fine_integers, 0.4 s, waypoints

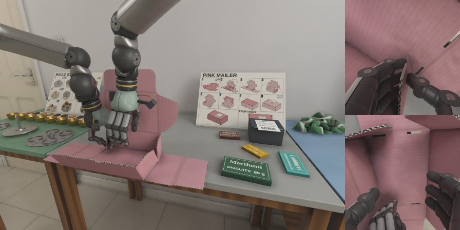R 490 -55 896, 3 12 -99, -100 -4 -3, 70, tips 0 -45 145, 23 45 147, 0 43 147, -23 43 147. L 534 68 824, 22 -8 -97, -52 83 -18, 0, tips 0 13 141, 23 -2 146, 0 -2 144, -23 0 144. Base. Camera 55 -365 1121, 90 32 -31, 33 -94 -2
48967,-5479,89639,-21897,21021,996,7033,0,-4455,14496,2303,4480,14671,0,4349,14659,-2303,4331,14666,53370,6752,82400,-8276,28228,-2029,0,0,1259,14054,2303,-212,14632,0,-154,14428,-2303,-49,14426,0,0,0

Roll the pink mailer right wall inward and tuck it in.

47210,-15307,91688,-19959,20084,1873,9975,0,-5900,14502,2303,5752,14668,0,5764,14671,-2303,5746,14674,53482,6779,81529,-8318,28336,-1952,0,0,-682,13096,2303,1274,13808,0,1025,13848,-2303,1103,13819,0,0,0
